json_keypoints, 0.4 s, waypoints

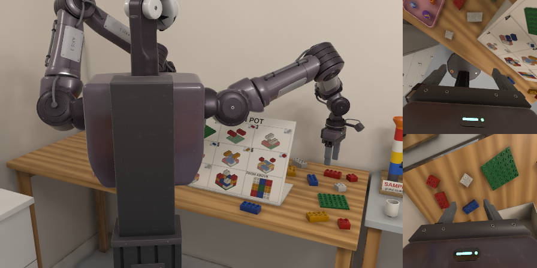R 345 -666 115, 0 1 -100, -71 70 0, 65. L 373 -52 237, 0 0 -100, 0 -100 0, 110. Base. Camera -981 -44 663, 95 -10 -31, -10 -99 1
{"right": {"points": [345.2, -666.6, 234.6, 375.4, -695.3, 114.4, 315.1, -636.2, 114.8]}, "left": {"points": [372.9, -52.4, 356.7, 372.6, -117.2, 236.6, 372.6, 12.8, 236.8]}, "base": [0.0, 0.0, 0.000]}

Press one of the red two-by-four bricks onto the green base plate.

{"right": {"points": [345.4, -667.0, 234.5, 375.7, -695.9, 114.3, 315.4, -636.7, 114.6]}, "left": {"points": [372.6, -52.7, 356.7, 372.3, -117.4, 236.6, 372.3, 12.6, 236.9]}, "base": [48.3, -65.5, 0.059]}
